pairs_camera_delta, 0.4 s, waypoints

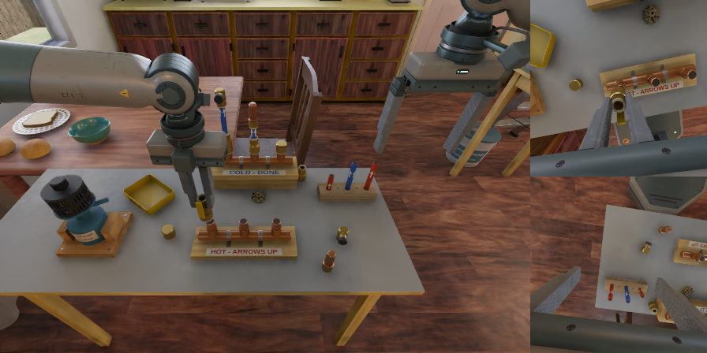R 292 -61 507, 0 73 69, -100 0 0, 128. L -135 52 562, 0 73 69, 100 4 -4, 24. Base. Head 0 43. Camera 588, 0 -73 -69

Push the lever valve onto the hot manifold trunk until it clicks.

R: position x=+0 y=+0 z=+0 | L: position x=+4 y=+2 z=+5 rotation rx=-0.1 ry=-1.7 rz=-1.6 grip=-24 | base forward=+0 left=+0 turn_left=+0.0
